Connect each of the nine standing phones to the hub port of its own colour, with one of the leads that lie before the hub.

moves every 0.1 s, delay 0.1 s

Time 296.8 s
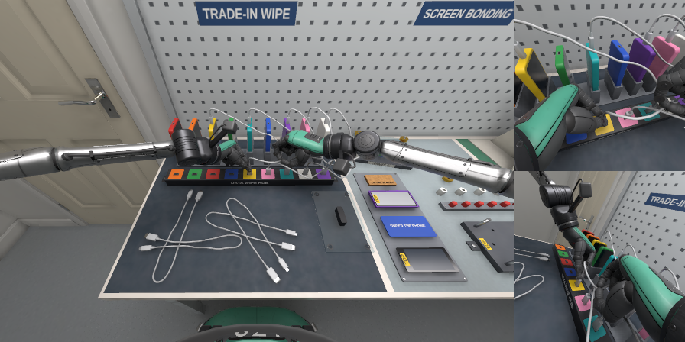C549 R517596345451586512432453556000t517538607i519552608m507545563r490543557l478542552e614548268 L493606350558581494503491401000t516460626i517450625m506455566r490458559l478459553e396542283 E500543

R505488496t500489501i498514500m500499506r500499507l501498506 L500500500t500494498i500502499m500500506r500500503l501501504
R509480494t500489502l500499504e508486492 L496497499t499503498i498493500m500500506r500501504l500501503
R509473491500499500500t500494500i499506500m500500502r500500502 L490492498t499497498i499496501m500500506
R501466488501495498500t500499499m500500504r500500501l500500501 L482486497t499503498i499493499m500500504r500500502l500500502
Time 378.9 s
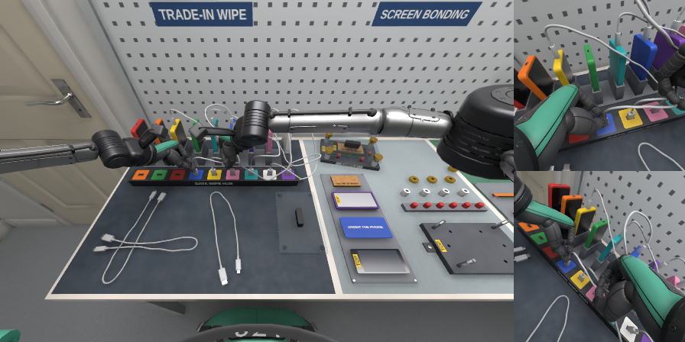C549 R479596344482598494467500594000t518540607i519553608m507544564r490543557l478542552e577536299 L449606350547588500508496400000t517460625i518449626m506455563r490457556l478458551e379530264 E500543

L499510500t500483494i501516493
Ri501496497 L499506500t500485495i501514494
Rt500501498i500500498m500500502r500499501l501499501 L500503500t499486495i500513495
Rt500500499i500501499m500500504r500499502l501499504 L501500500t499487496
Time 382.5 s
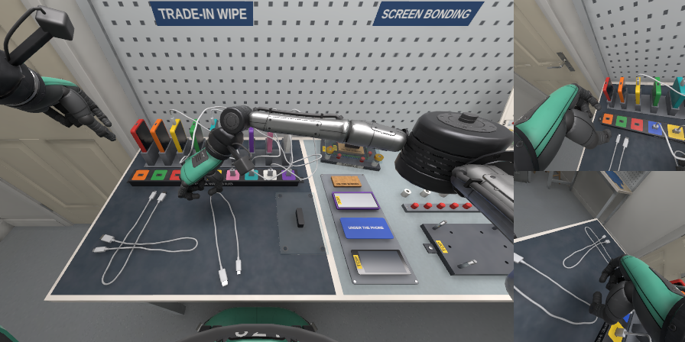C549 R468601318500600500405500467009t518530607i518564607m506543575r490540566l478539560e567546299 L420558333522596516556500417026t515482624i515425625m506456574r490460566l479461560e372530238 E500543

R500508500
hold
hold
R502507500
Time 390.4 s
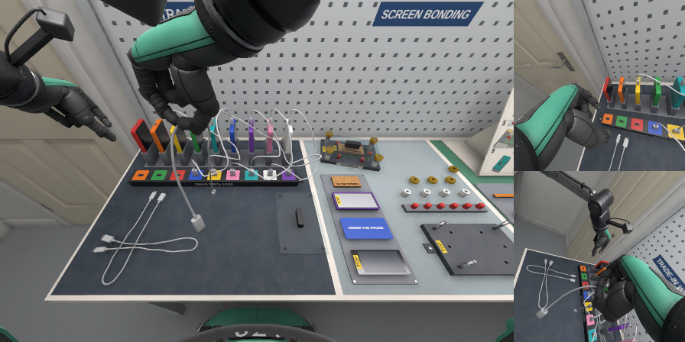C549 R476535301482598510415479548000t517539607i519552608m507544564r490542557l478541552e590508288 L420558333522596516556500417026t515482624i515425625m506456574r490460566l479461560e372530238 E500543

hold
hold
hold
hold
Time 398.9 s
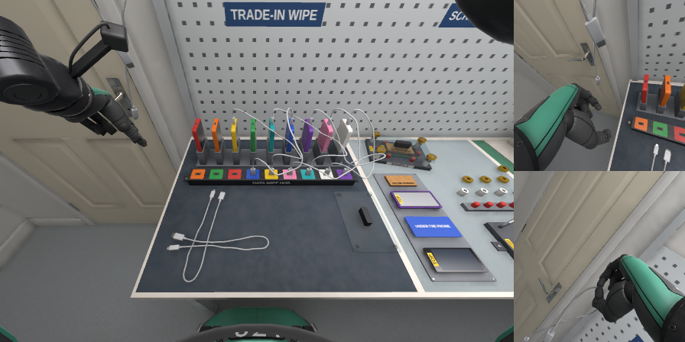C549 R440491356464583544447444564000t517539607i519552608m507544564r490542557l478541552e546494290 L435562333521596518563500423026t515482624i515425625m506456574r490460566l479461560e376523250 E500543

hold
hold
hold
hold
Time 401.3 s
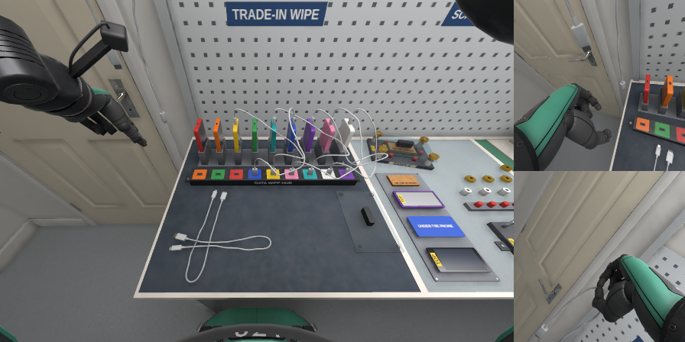C549 R441491356464582544448443564000t517539607i519552608m507544564r490542557l478541552e545494290 L435561333521596518563501423026t515482624i515425625m506456574r490460566l479461560e374523249 E500543

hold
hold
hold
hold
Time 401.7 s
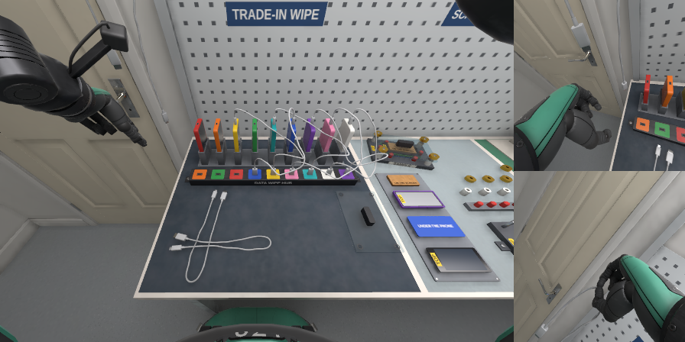C549 R441491356464582544448443564000t517539607i519552608m507544564r490542557l478541552e545494290 L435561333521596518563501423026t515482624i515425625m506456574r490460566l479461560e374523249 E500543

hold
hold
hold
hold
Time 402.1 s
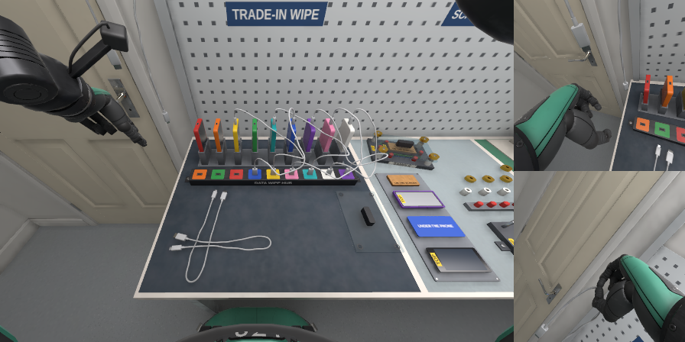C549 R441491356464582544448443564000t517539607i519552608m507544564r490542557l478541552e545494290 L435561333521596518563501423026t515482624i515425625m506456574r490460566l479461560e374523249 E500543

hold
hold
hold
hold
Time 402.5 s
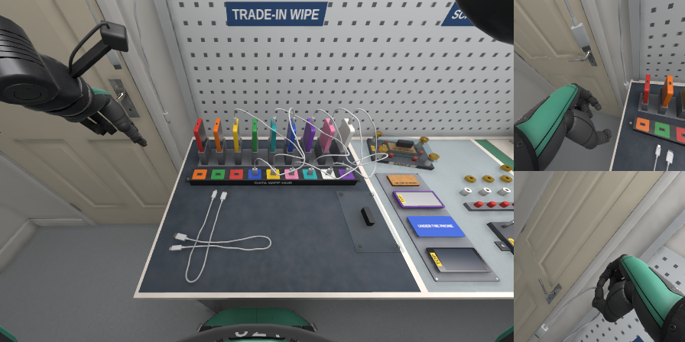C549 R441491356464582544448443564000t517539607i519552608m507544564r490542557l478541552e545494290 L435561333521596518563501423026t515482624i515425625m506456574r490460566l479461560e374523249 E500543

L502499506500498500500
L504499513500496501500
L507499522500494501500
L509498528501493502500
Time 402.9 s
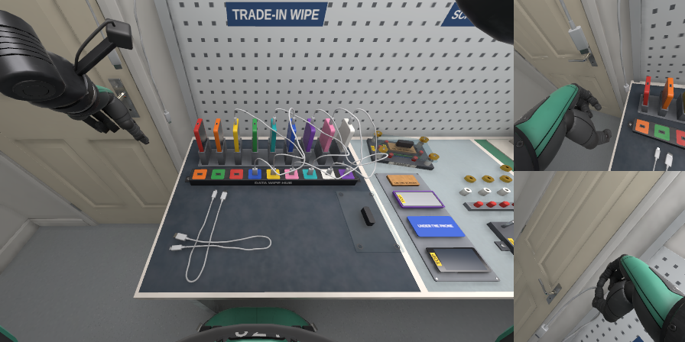C549 R440491356464582544448443564000t517539607i519552608m507544564r490542557l478541552e545494290 L435561335520596519565501424026t515482624i515425625m506456574r490460566l479461560e376522252 E500543

L509498529501492502500
L509498528501493502500
L508499524500494501500
L508498521501496500500t500497500i500502500e515490519
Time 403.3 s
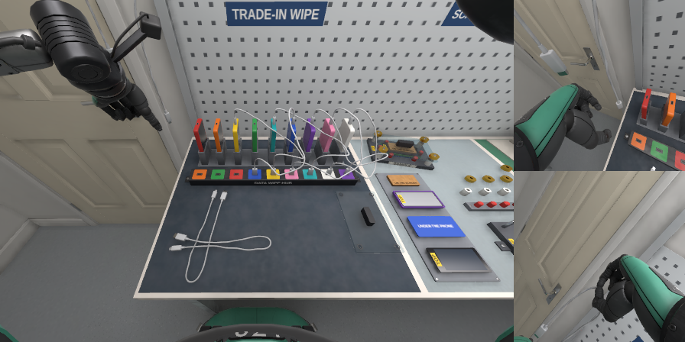C549 R441491356464582544448443564000t517539607i519552608m507544564r490542557l478541552e545494289 L439561346516597521573503431026t515482624i515425625m506456574r490460566l479461560e382517264 E500543

L507498517501498500500t500494500i500504500
L506499514i500504500
L504499510t500496500i500504500
L502499507t500499500i500502500
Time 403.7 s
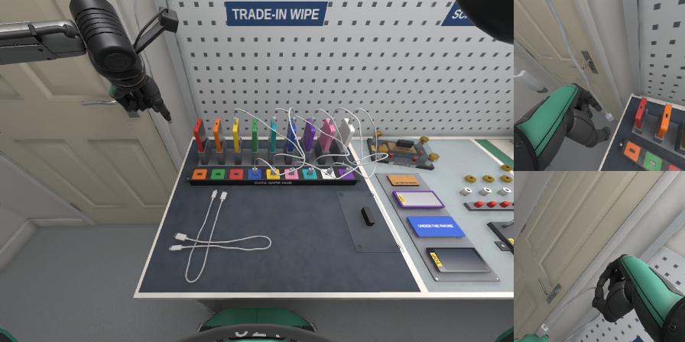C549 R441491356464582544448443564000t517539607i519552608m507544564r490542557l478541552e545494290 L442560354515596522575503434019t515477624i515429625m506456574r490460566l479461560e387514271 E500543

Lt501494499i501506499m500500498r500500499l500500498
L501500500t500501500i499500500m499500500r500500501l501500500
Lt500497499i500503499r500500499l500500499
Lt499502501i499499501m500500501r500500501l500500501
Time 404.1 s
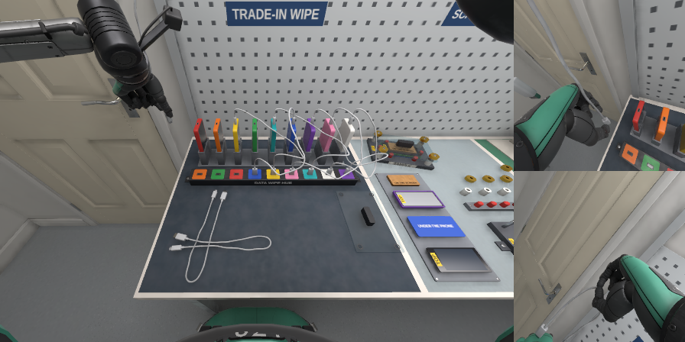C549 R440491356464582544448443564000t517539607i519552608m507544564r490542557l478541552e545494290 L442560356515596522575503434014t515473624i516433625m506456573r490460566l479461559e389514272 E500543

L500500500t500498500i500502500r500500499
L500500501t500498501i500502501r500500501
L501500502t500496499i500503499r500499500
Lt500499500i500501500r500500501
Lt500496500i500505500
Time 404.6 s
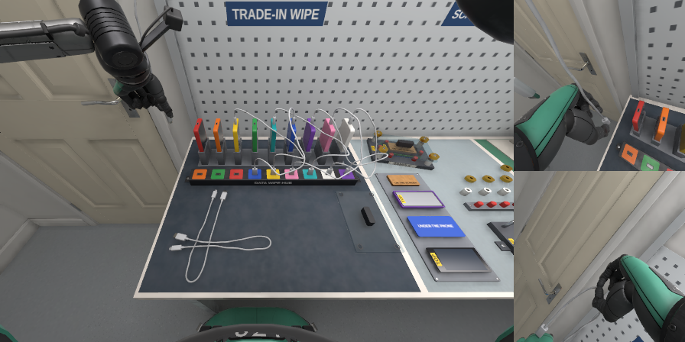C549 R440491356464582544448443564000t517539607i519552608m507544564r490542557l478541552e545494290 L443560356515596522575504434011t515472624i515434625m506456574r490460566l479461560e389514273 E500543

Li500503501
Lt500496500i500504500
Lt500496500i501506500
Lt500496500
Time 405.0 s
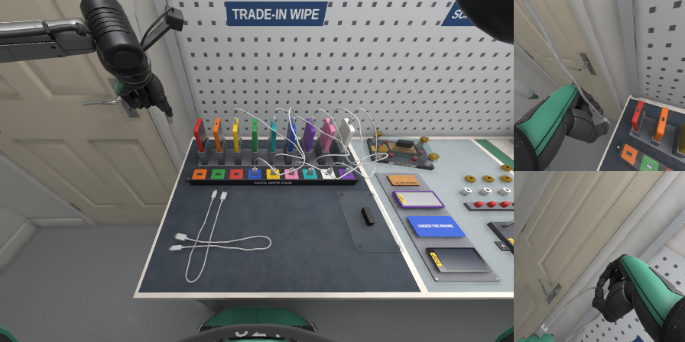C549 R441491356464582544448443564000t517539607i519552608m507544564r490542557l478541552e545494290 L443560356515596522575504434006t515468624i515438626m506456574r490460566l479461560e389514273 E500543

Lt500496500i501506500
Lt500496500i500506500
Lt500496500i500506500
Lt500496500i501506499
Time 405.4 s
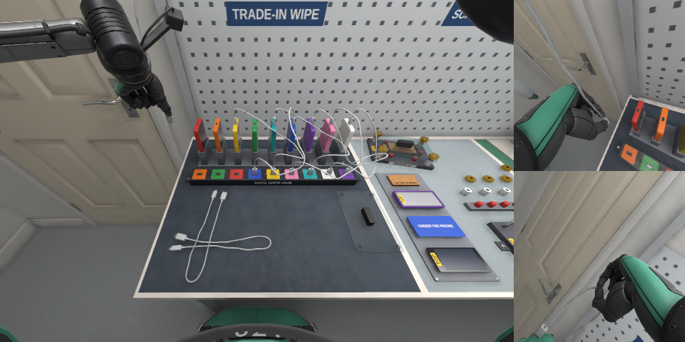C549 R441491356464582544448443564000t517539607i519552608m507544564r490542557l478541552e545494290 L443560356515596522575504434000t515463624i516445626m506456574r490460566l479461560e389514273 E500543

Lt500495500i501507498
Lt500494500
Lt500493499
Lt500494498i501506498r500500499
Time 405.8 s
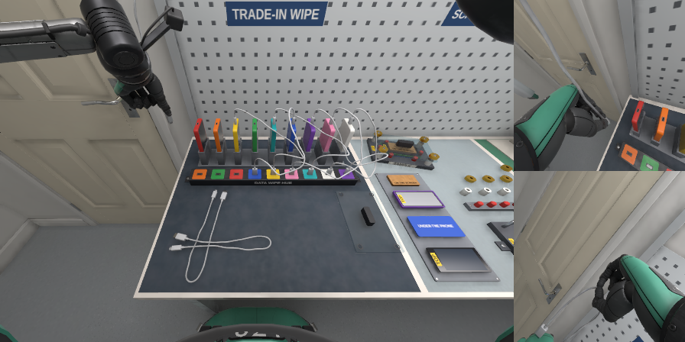C549 R441491356464582544448443564000t517539607i519552608m507544564r490542557l478541552e545494290 L443560356515596522575504434000t515461625i517448626m506456574r490460566l479461560e389514273 E500543

Lt500491497i501509497m500500497r500500497l501500497
Lt500492497i501508497
Lm500500497r500500497
Lt500490497m500500497r500500497l500500498
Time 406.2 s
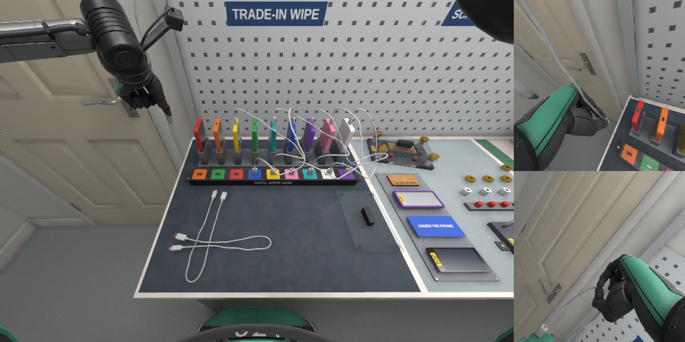C549 R441491356464582544448443564000t517539607i519552608m507544564r490542557l478541552e545494290 L443560356515596522575504434000t515462625i517449625m506456571r490460564l479461558e389514273 E500543

Li501508497m500500497
Lm500500497r500499498l500499498
R499500500
R493502503499500499500e490498497 Lr500499499
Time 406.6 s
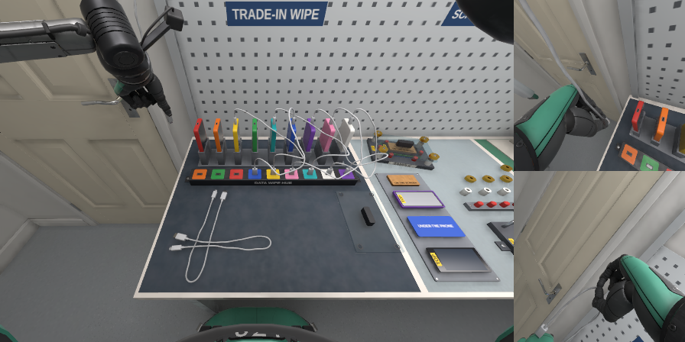C549 R441491356464582544448443564000t517539607i519552608m507544564r490542557l478541552e545494290 L443560356515596522575504434000t516462625i517450625m506456568r490460561l479461555e389514273 E500543

R485503507e479497494 Lr500499499
R477504512498500498500e465502492 L501500502500498500500
R473508515497500498500e456509492 L502500504500495499500
R480517514496500497500 L503500506499492499500
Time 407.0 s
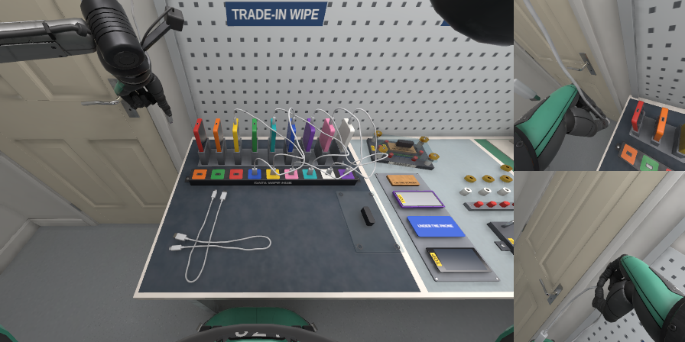C549 R435492358465584542447445565000t517539607i519552608m507544564r490542557l478541552e537494288 L443560357515596522576504435000t516462625i517450625m506456567r490459560l479460555e389513273 E500543

R491524510497500497500 L504500508499490499500
R505528505497500497500 L507500510500487499500
R514528501497500498500 L509500512500484499500
R517526499497500498500 L509502514499482498500
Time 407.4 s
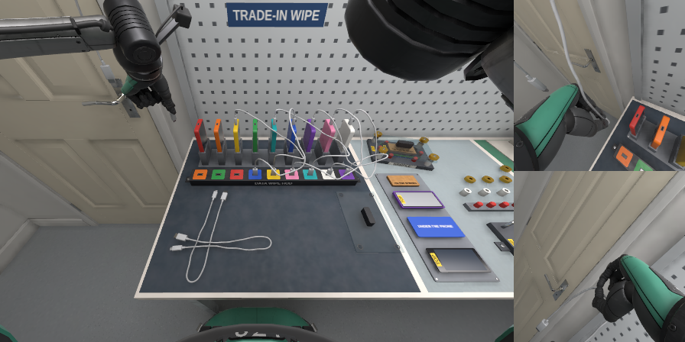C549 R431501362469587538444451567000t517539607i519552608m507544564r490542557l478541552e529499288 L445561360513596523584502446000t516462625i517450625m506456567r490459560l479460555e395512278 E500543

R515524498 L509505516499481498500
R512520498498500498500 L508509516499480498500
R509517499e513501504 L508511516500480498500e531502521
R507512499 L508512516500481498500
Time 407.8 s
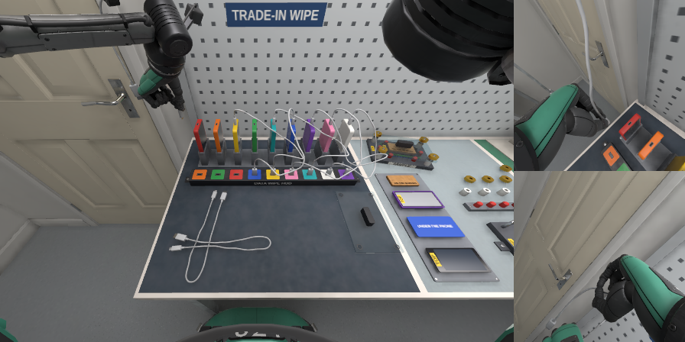C549 R437511362471589535443455569000t517539607i519552608m507544564r490542557l478541552e539501292 L448563366510596525595498470000t516462625i517450625m506456567r490459560l479460555e405513287 E500543

R505508499499500499500 L508510515500482498500t500488497i501509497r500500499l500500499
R503503499 L507509512499484498500t500487496m500500499l500499499
L506508511500487499500t500488497r499499498l500499499
L504508509500489499500t500488496i502511496m500499498l500499499
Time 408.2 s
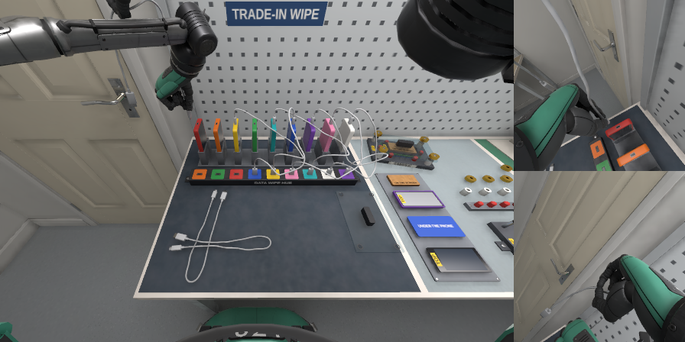C549 R439515362472590534443456569000t517539607i519552608m507544564r490542557l478541552e541501293 L451568372506596526600495495000t515461625i517449625m506456567r490459559l479460554e417515294 E500543

L504506508500491499500t500490497i501508497m500499499
L503504505500493499500l501501500
L503502503500496500500m500501501r500500501
L501501501500498500500
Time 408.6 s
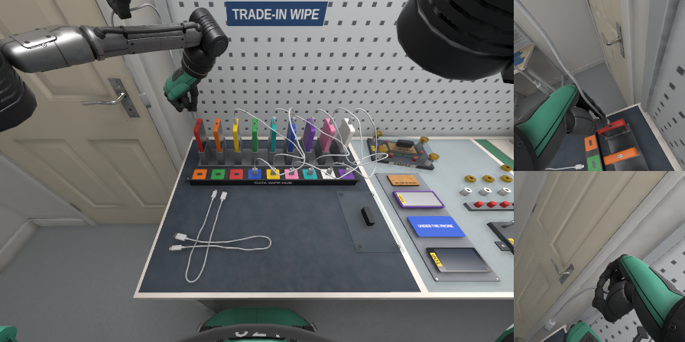C549 R439515362473590534443457569000t517539607i519552608m507544564r490542557l478541552e541501293 L453571375504596526599494508000t515460625i516448626m506455565r490458558l478459553e424517297 E500543

L500500500l500500501
Lm500500501
hold
hold
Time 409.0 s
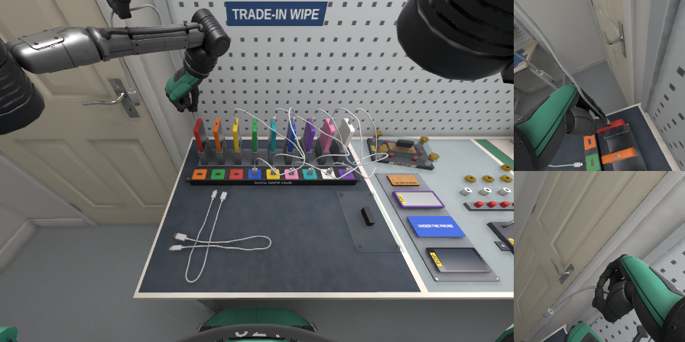C549 R439515362473590534443457569000t517539607i519552608m507544564r490542557l478541552e541501293 L453571375503597526599494510000t515460625i516448626m506456566r490458559l478460554e426518298 E500543

hold
hold
hold
hold
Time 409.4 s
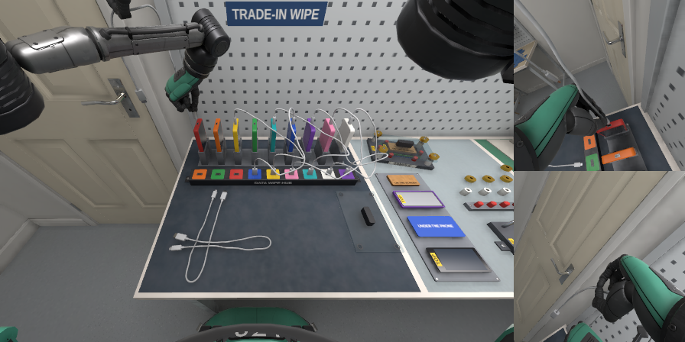C549 R439515362472590534443457569000t517539607i519552608m507544564r490542557l478541552e541501293 L453571375503597526599494510000t515460625i516448626m506456567r490458559l478459554e425518298 E500543

hold
hold
hold
hold
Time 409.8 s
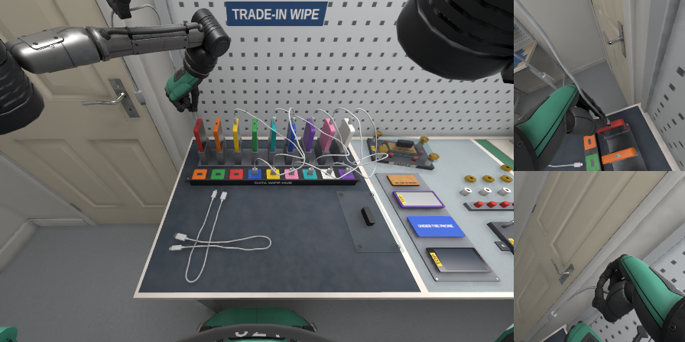C549 R439515362472590534443457569000t517539607i519552608m507544564r490542557l478541552e541501293 L453571375503597526599494510000t515460625i516448626m506456567r490458559l478459554e425518298 E500543

hold
hold
hold
hold
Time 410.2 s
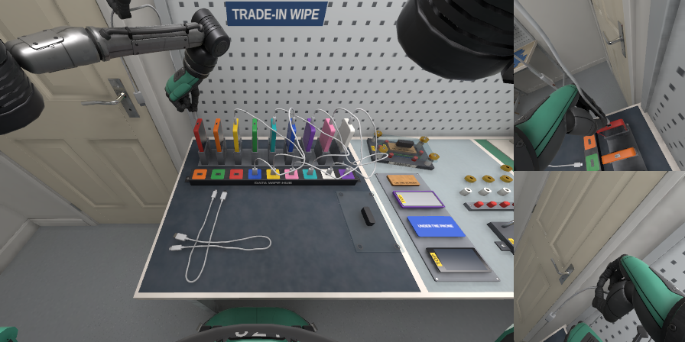C549 R439515362472590534443457569000t517539607i519552608m507544564r490542557l478541552e541501293 L453571375503597526599494510000t515460625i516448626m506456567r490458559l478459554e425518298 E500543

hold
hold
hold
hold
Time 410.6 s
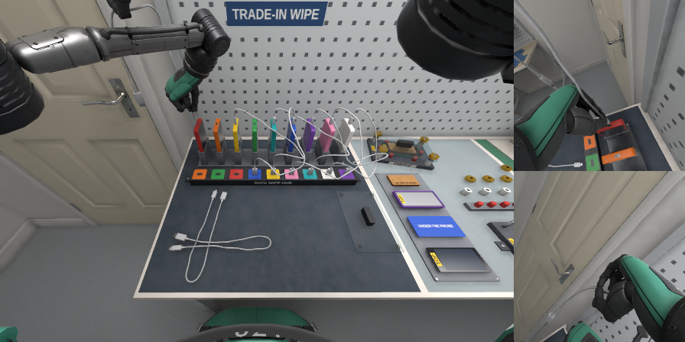C549 R439515362472590534443457569000t517539607i519552608m507544564r490542557l478541552e541501293 L453571375503597526599494510000t515460625i516448626m506456567r490458559l478459554e425518298 E500543

hold
R500500500500498500500t501507497i501494497l500500499 L500500500500498500500
R500499500500497500500t501507496m500500499r500501499 L501501500500496500500
R501499500500496501500l500501499 L502501499500494500500
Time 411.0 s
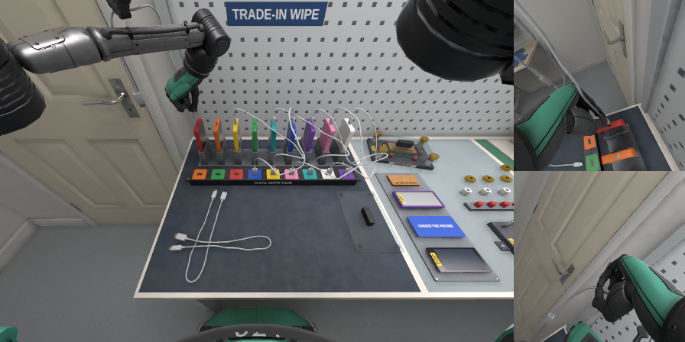C549 R439515362472590533441457568000t517539607i519552608m507544564r490542557l478541552e541501293 L453571376503597526599494512000t515460625i516448626m506456567r490458559l478459554e426518298 E500543

R501499500500496501500 L502501499500493500500
R501500500500495500500 L501502499500493500500
R500499500500495500500 L501504500500494500500
R500499500500496500500m500501499 L501504500
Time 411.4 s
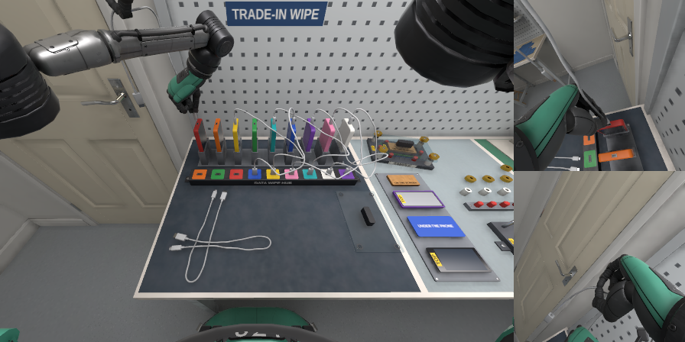C549 R439515361470590531437456565000t517539607i519552608m507544563r490543556l478542551e542503294 L454572375500597526598494521000t515460625i516448626m506456567r490458559l478459554e429519299 E500543

R500500500500496500500 L500504500
hold
hold
L500501499
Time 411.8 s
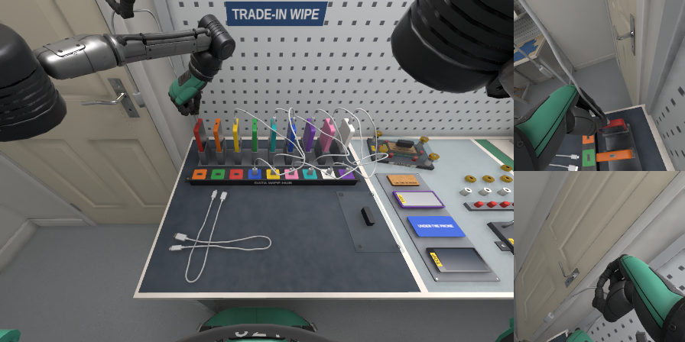C549 R439515362468590530435456562000t517539607i519552608m507545562r490543556l478542551e543504294 L454573375500597526597494523000t515460625i516448626m506456567r490458559l478459554e430520299 E500543

L500502499
L500503500
L500502500
R500499500 L500502500
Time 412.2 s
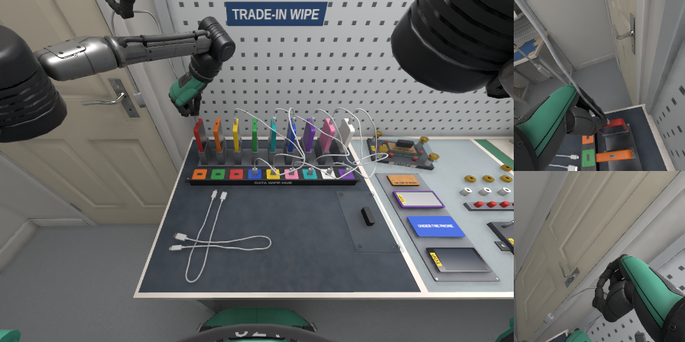C549 R439515362468590530435456562000t517539607i519552608m507545562r490543556l478542551e543504295 L454574375500597526597494523000t515460625i516448626m506456567r490458559l478459554e430521299 E500543

L500502500i502510497
L500502500t501490497i502511496m500500499l501500499
Lt500489497i502512496m500499498r500500499
Lt500487496i502513495r500500498l500499498
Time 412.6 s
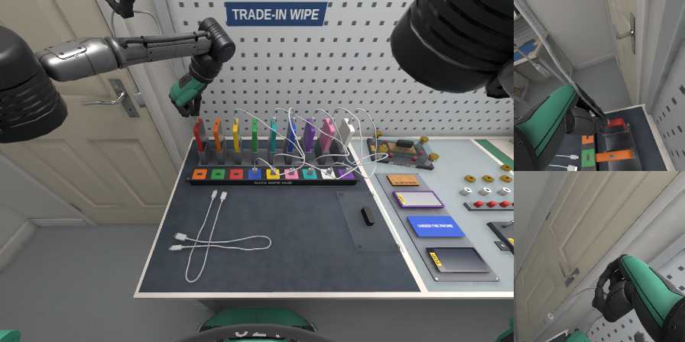C549 R439515362468590530435456562000t517539607i519552608m507545562r490543556l478542551e543504295 L454575375500597526597494523000t515460625i517448626m506456566r490458559l478459554e430521300 E500543

Lt501486495i503514494m500499498r500499498
Lt501483494i503517493m500500498r500499498
L500504501t501481493i503520492l500500499
L500505501
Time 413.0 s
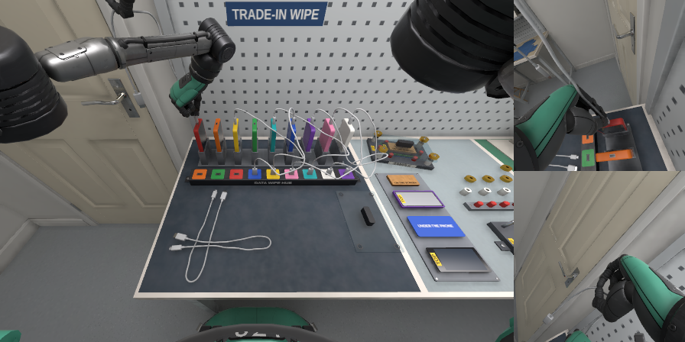C549 R439515362468590530435456562000t517539607i519552608m507545562r490543556l478542551e543504295 L454575375500597526597494523000t517459625i519448626m506455564r490457557l478458552e430521300 E500543

L500507501r500500499
L500509501e502502501
L500511501e502502501
L499513501e501503501
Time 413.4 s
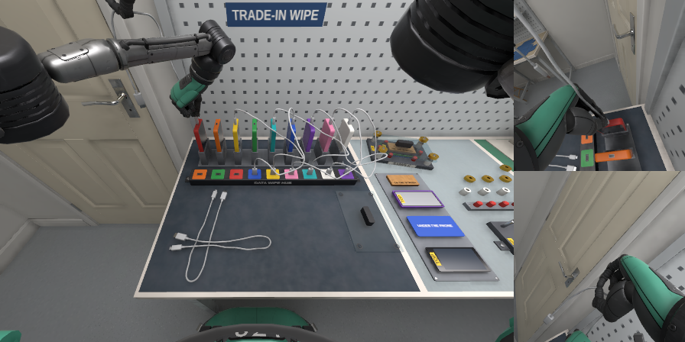C549 R439515362468590530435456562000t517539607i519552608m507545562r490543556l478542551e543504295 L454575376500596527597494523000t516460625i517449625m506455563r490457556l478459551e430521300 E500543

L499515501
L499515502
L499515502
hold
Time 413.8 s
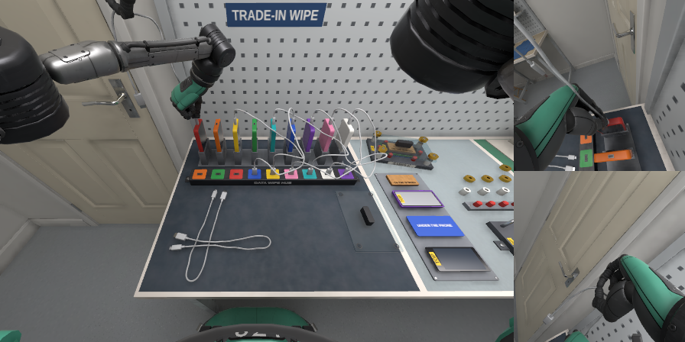C549 R439515362468590530435456562000t517539607i519552608m507545562r490543556l478542551e543504295 L453577376500596527597494523000t516460625i517449625m506455563r490457556l478459551e430521300 E500543

hold
hold
L500506501
L500501501
L500500501t501487495i502511495m500500502r500501502l501500501
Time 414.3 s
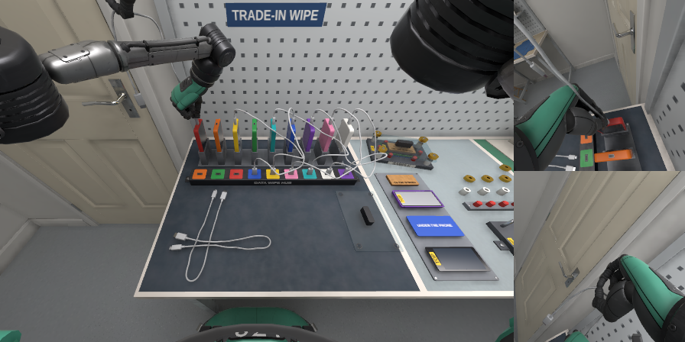C549 R439515362468590530435456562000t517539607i519552608m507545562r490543556l478542551e543504295 L454576376500596527597494522000t516460625i517449625m506455563r490457556l478459551e430521300 E500543

Lt500500498i500497499m500500506r500501504l501502503
Lt500510499i499488500m500499508r500502508l501502507
Lt500512500i499487500m500500506
Lt500511500i498488500
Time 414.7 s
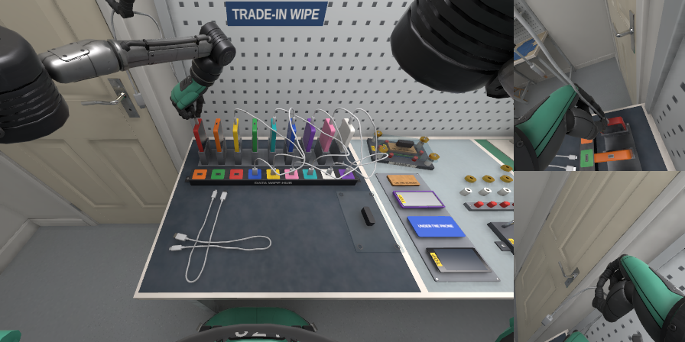C549 R439515362468590530435456562000t517539607i519552608m507545562r490543556l478542551e543504294 L454576375500597526597494523001t515465624i516442625m506455570r490459562l479461556e430521300 E500543

Lt500504500i499495500m500500502r500500502l500500502
Li500499500m500500502r500500502
L500499499t500502500i500498500
L500499497500502500500m500501501
L500499493500505501500t500503500i500497500
